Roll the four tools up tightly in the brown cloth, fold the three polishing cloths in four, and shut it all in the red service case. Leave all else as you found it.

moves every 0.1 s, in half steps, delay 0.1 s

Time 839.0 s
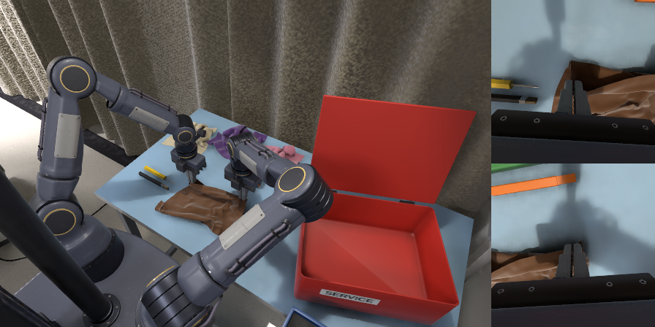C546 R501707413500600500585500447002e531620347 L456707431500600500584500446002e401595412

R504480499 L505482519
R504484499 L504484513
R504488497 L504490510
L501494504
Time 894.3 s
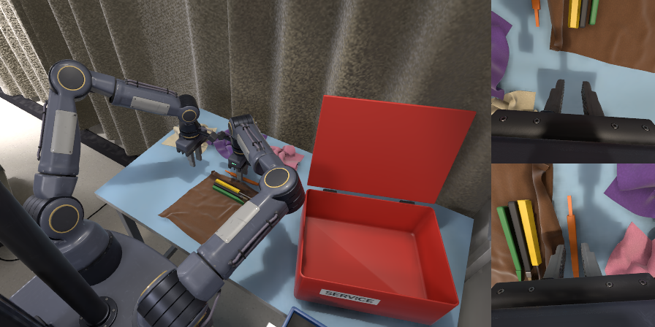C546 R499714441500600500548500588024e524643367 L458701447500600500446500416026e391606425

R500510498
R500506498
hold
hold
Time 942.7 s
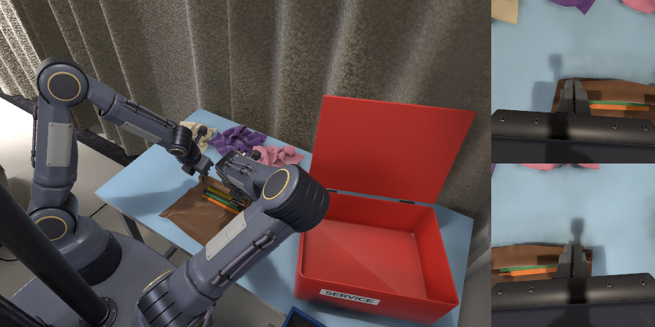C546 R506703410518594528585500447002e524607334 L468701434518594528584500446002e404591402

R511508518489500508500 L514508520489500506500
R511508518489500506500 L514506520489500508500
R512506520489500506500 L514506520489500508500
R512508520489500508500 L512508520489500508500
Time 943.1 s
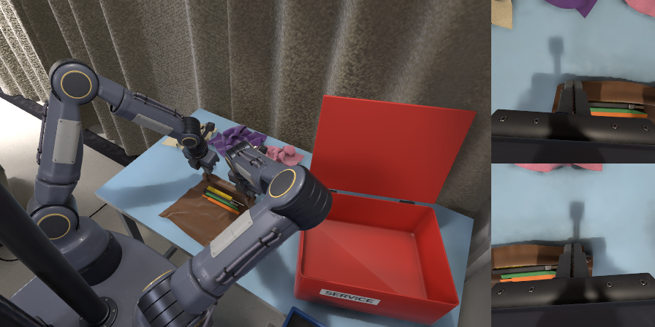C546 R508704414513597520585500447002e526612338 L471703438513597520584500447002e406596408

R511508518489500508500 L512510520489500506500
R511510514489500506500 L512512520489500506500
R509512515489500506500 L512514520489500506500
R509516515491500506500 L511516518491500506500
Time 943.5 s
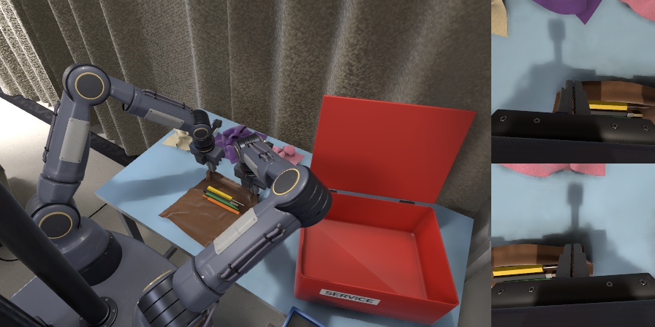C546 R511707418508599512585500447002e528617343 L473706443508599512585500447002e410602414

R509516515491502506500 L511516518491500506500
R509516515491502506500 L509518517491500506500
R509514515491500506500 L509516517491500506500
R509514515491500506500 L511516516491500506500
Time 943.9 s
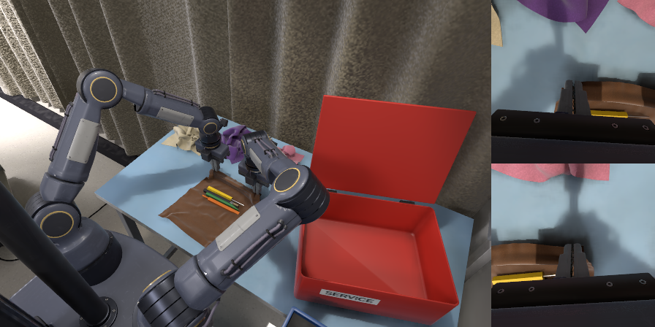C546 R513710421503600505584500446002e529623348 L476709447504600505585500447002e413608419

R509514515493500505500 L511516518493500505500
R507516515494500503500 L509518519494500503500
R509516515 L509518519
R508514513500500500500 L509516515500500500500
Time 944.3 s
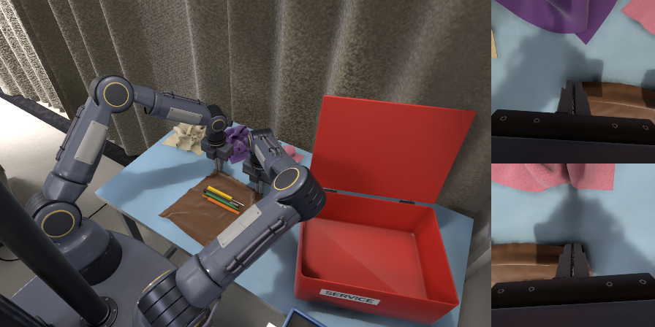C546 R515713425500600500584500446002e529628353 L478713451501600500585499447002e417614422

R506510509 L508512511
R503506504
L500502502
hold
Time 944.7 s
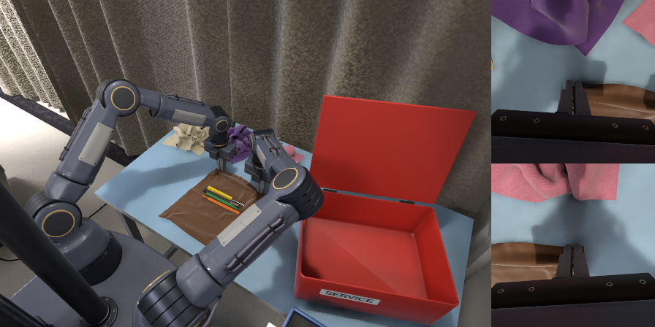C546 R516716427500600500585500447002e529629354 L480715453500600500584500446002e419616423

hold
R498498500500500500510 L498498498500500500510
hold
hold
hold
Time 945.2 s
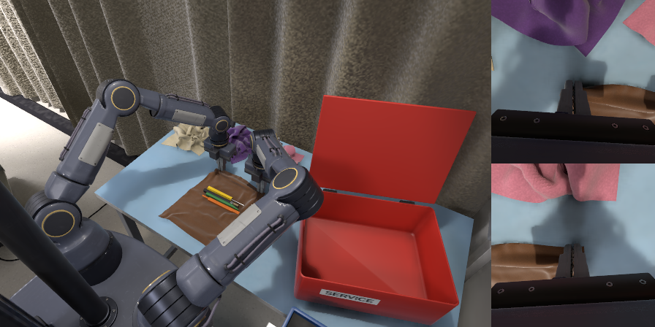C546 R516716427500600500585500447008e529629354 L480715453500600500584500447003e419616423

R500498498
hold
R500498498500500500512 L500498500500500500512
hold
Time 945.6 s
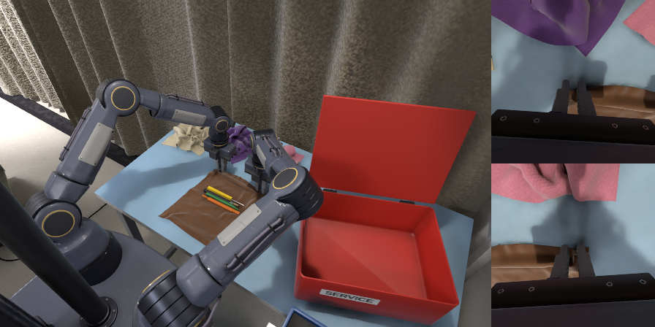C546 R516716427500600500585500447019e529629354 L480715453500600500584500447018e419616423

hold
hold
R498494498 L498496498
R498490498 L498490498
R498482498 L498482498
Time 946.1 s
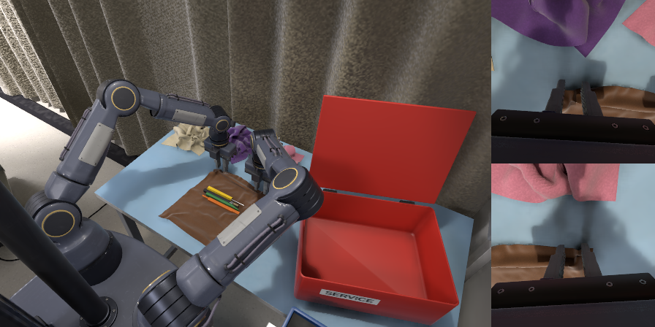C546 R516715427500600500584500447024e529629354 L480715453500600500585500447024e419616423

R500476498 L498476498
R497472496500498500500e503496493 L495474497500502500500
R495472495500496500500 L493474495500504500500
R489476484500488500500 L485476484500512502500
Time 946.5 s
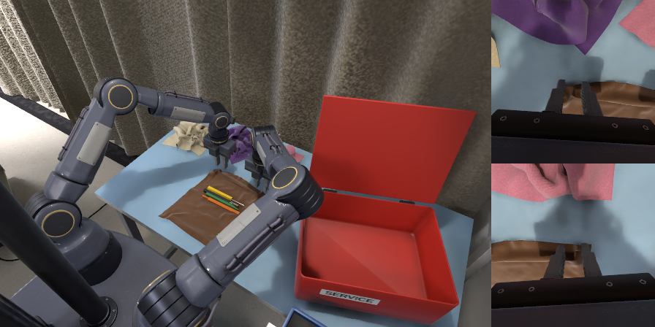C546 R516711426500600500585500447024e529627353 L479711453500600500584500446024e417614422

R481480473500478500500 L477480474500522500500
R473482460500470500500 L469482463500530500500
R468484455500464500500 L462484458500536500500
R465486453500462500500 L462486456500538500500
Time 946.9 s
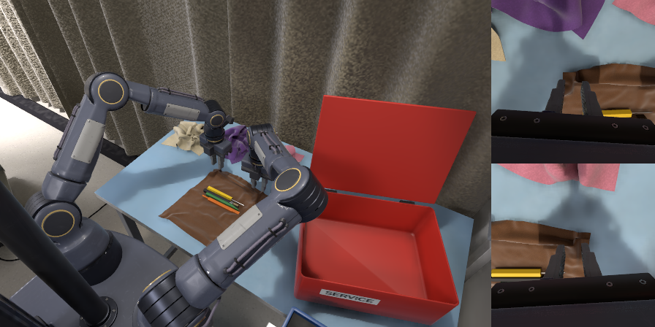C546 R512707421500600500592500462024e529622347 L475707447500600500574500433024e411608420

R465486453500462500500 L460486456500538500500e461478495
R465486453500462500500 L460486456500538500500
R467486453500462500497 L460486456500538500500
R467486453498460500500e507490472 L460486454500538500500
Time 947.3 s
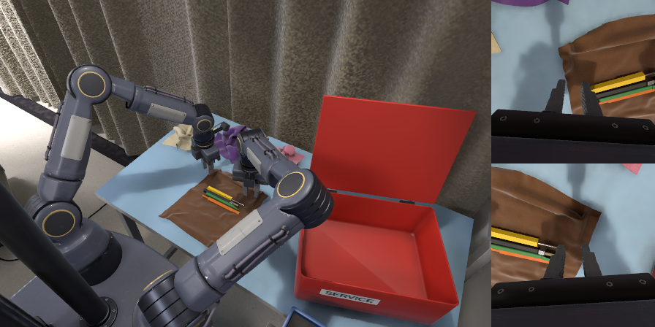C546 R506705412500600500599500485024e530619342 L468705440500600500556500417024e405604419

R465486451498460500500 L460486454500538500500
R465490451498462500500 L460490454498538502500
R465492453500464500500 L462492456498538502500
R468496455500464500500 L464498456500538500500
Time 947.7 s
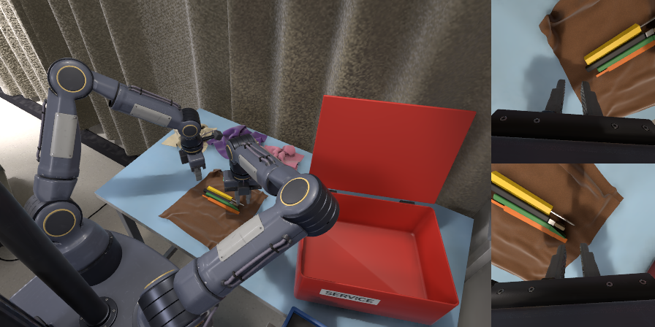C546 R499702401500600500599500516021e530615335 L459702429500600500528500404024e395598415

R465502453500462502500 L464502456500538500500
R465506453500462502500e507500483 L462506454500538500500
R465510453500462500500e508502486 L462508456500538500500
R465510453500462500500e504502489 L462510456500538500500
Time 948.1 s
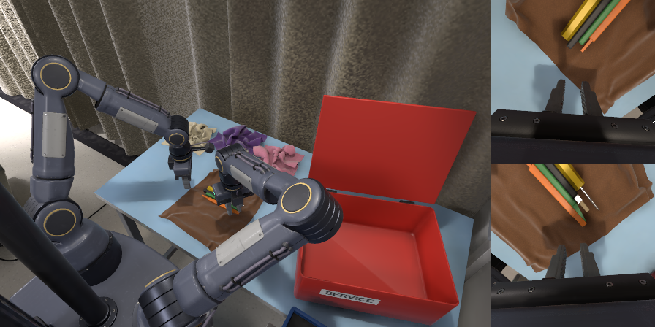C546 R492703392500600501591500542021e531614331 L452703420500600500501500400024e390595413

R463510454500462500500e502500489 L463510454500538500500
R465508451498462500500 L463510454500538500500
R465510451498462500500 L462510454500538500500
R465510453500462500500 L462510456498536500500
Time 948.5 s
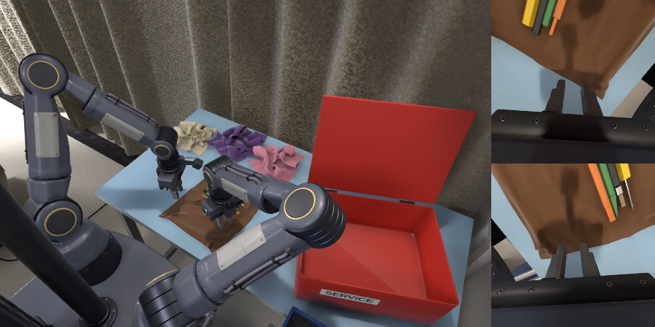C546 R485705382500600500576500565021e531613329 L444705411500600501474501404024e386593410

R466510455500462500500 L464510456498536502500
R471512460500468500500 L469512461500532500500
R476516466500474500500e505510507 L474514468500526500500
R482518477500484500500 L482518479500516500500
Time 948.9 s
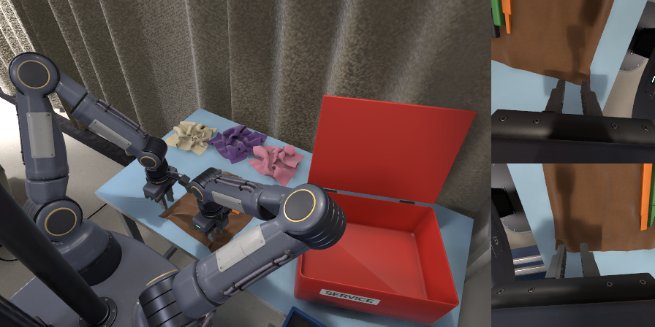C546 R479707375500600500560500580021e531613328 L438707404500600500453500412024e384592409

R490520488 L492520489
R495518497500498500500 L497518494500502500500
R498512498 L497512496
R500504498
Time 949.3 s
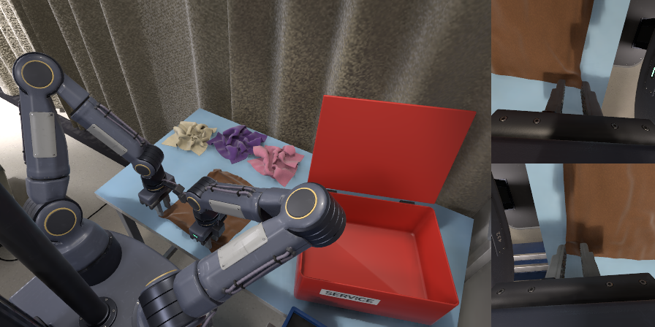C546 R477711372500600500553500585021e532615331 L436711401500600500447500415024e386593411

hold
hold
hold
R500504498 L498504502
R502510498 L498510502
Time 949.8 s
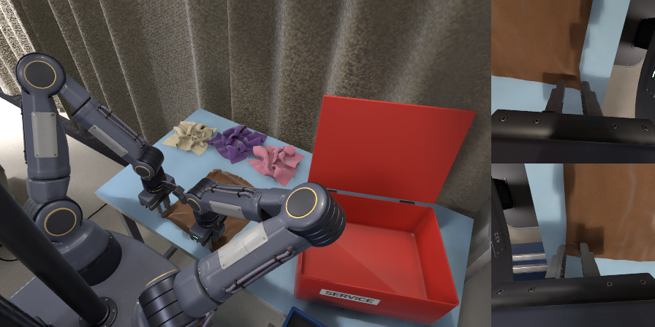C546 R477712372500600500553500585021e532616331 L436712401500600500447500415024e387593411

R502514498 L498514502
R502514498 L498514502
R501514496 L496514503
R501512496 L498512502
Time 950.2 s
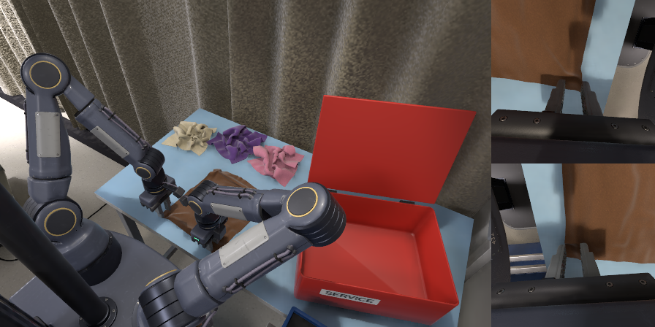C546 R478715371500600500553500585021e533617332 L436715402500600500447500415024e389595412

R502506498 L498508500
hold
L498500498500500500497
R498500498 L498498498500500500496
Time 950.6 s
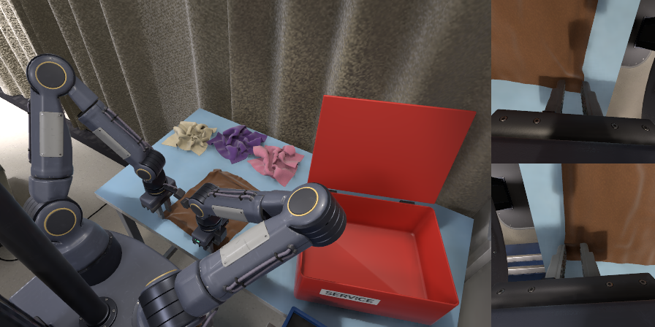C546 R478716371500600500553500585021e533618333 L436716402500600500447500415024e390595413

L500498498500500500509
hold
hold
L498500500
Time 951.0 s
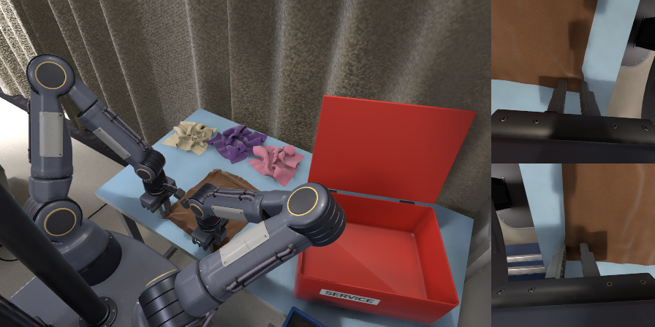C546 R478716371500600500553500585021e533618333 L436716402500600500447500415020e390595413

hold
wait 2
R500500498 L500500498
R500502498 L500502498
R500504498 L498504498
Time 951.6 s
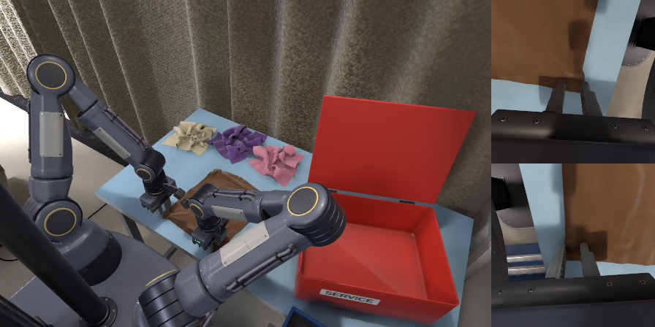C546 R478716371500600500553500585021e533618333 L436716402500600500447500415023e390595413

R498504500 L498504498
R498504500 L498504498
R498506498500500500497 L498504498500500500496
R500504500 L500504500
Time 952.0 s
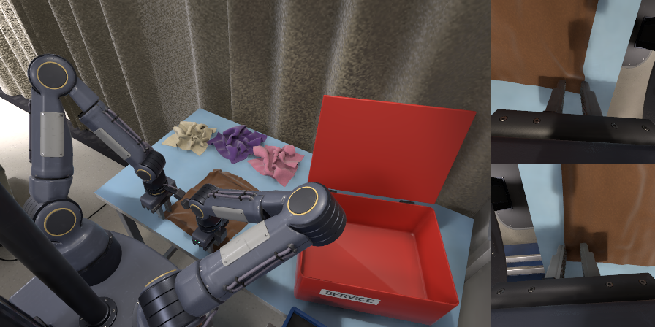C546 R478717371500600500553500585021e533618333 L436717402500600500447500415023e390595413

R500504502500500500493 L500504502500500500493
hold
R500502502500500500497 L500504502500500500495
R503502504 L501504504
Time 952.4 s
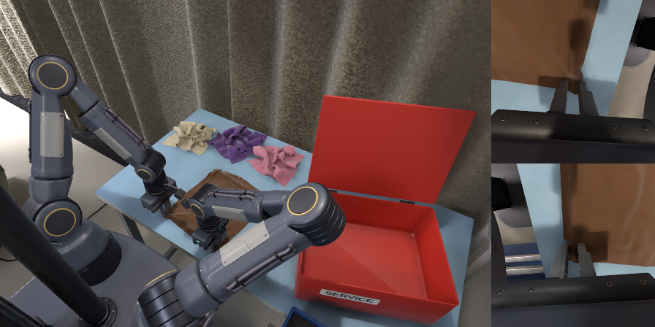C546 R478717372500600500553500585011e533618334 L436717402500600500447500415011e391596414

R503504504500500500497 L501502504500500500497
L501502504
R500502502500500500497 L501502504500500500497
R502502502 L503502504
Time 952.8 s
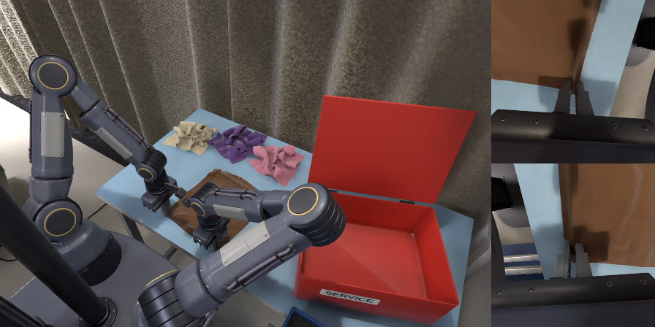C546 R479717372500600499553501585002e534619334 L436717403500600500447500415002e390596414

R502502502502500500497 L503502504500500498497
R502504502
R500504502 L501504504
hold
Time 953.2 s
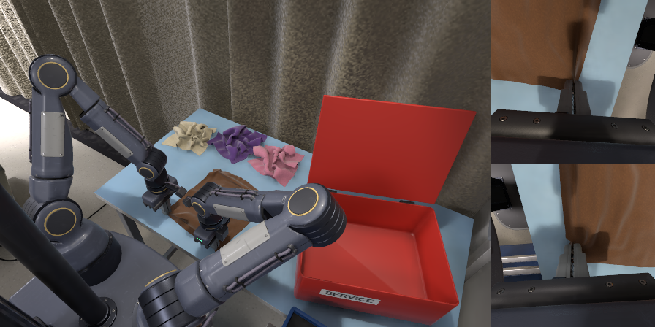C546 R479717373500600500553500585002e534619333 L437717404500600500447500415002e390596414

R500502500 L500502502
R500502500
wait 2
R500494500 L498494498
R500486502 L500486498
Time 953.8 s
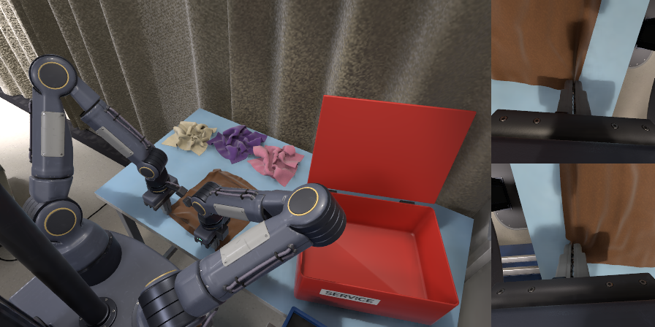C546 R479717373500600500553500585002e534618333 L437717404500600500447500415002e390596414

R500478502 L500478498
R500472502 L500472498502500502500
R502472502500500498500 L500472500
R502478500 L502478500
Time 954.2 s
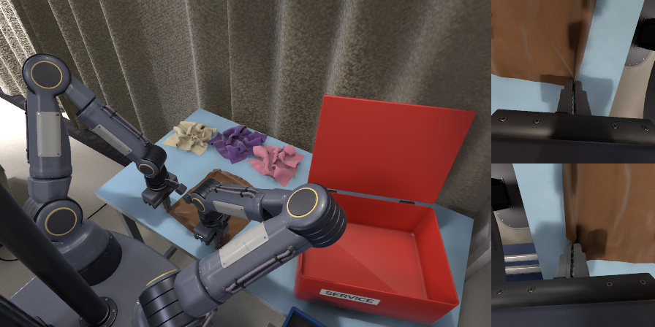C546 R479712374500600500553500585002e532615330 L437712404500600501447500415002e387594411

R500488500 L500488500
hold
hold
hold
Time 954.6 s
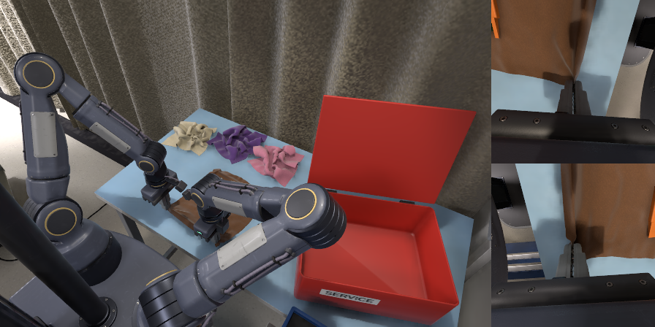C546 R480710374500600500553500585002e532614330 L437710404500600501447500415002e386593411

R500492500 L502494498
R504486501 L504488499
R509478503 L508478501
R511474504 L508474501
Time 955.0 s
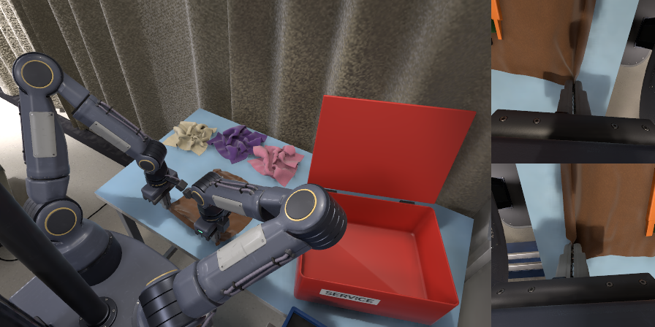C546 R481708374500600500553500585002e531613328 L438708404500600501447500415002e385593410

R511470504 L510470500500500498500
R513472504e500496478 L508472501
R511472506 L511472502
R511472504 L509472503498500500500
